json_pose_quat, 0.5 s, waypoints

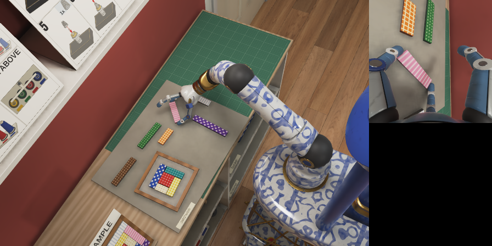R 654 -38 48, 57 58 -57, 82 -41 40, 120, tips 0 -68 146, 59 34 147, -59 36 146. Base. Camera 60 632 1447, 31 -39 -86, -87 -49 -9
{"arm": {"position": [0.654, -0.038, 0.048], "rotation": [0.065, -0.704, -0.540, -0.457], "gripper": 0.120, "thumb": [0.000, -0.068, 0.146], "index": [0.059, 0.034, 0.147], "middle": [-0.059, 0.036, 0.146]}, "base": [0.000, 0.000, 0.000]}

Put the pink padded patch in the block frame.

{"arm": {"position": [0.654, -0.038, 0.052], "rotation": [0.070, -0.705, -0.540, -0.455], "gripper": 0.102, "thumb": [0.000, -0.067, 0.147], "index": [0.055, 0.032, 0.148], "middle": [-0.055, 0.031, 0.147]}}
